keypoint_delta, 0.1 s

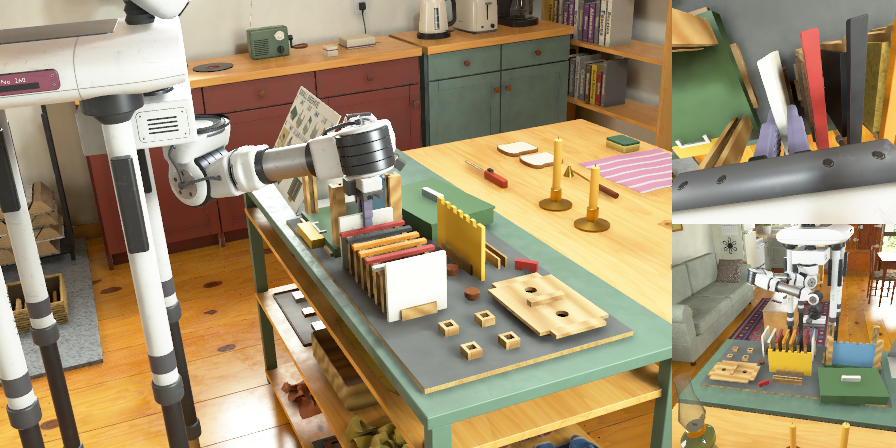R 21 689 1626, 1 100 0, 34 0 -94, 9. Base. Camera 807, -3 39 92, 100 7 0

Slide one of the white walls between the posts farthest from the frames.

R500493500503500492497500508 B500500500
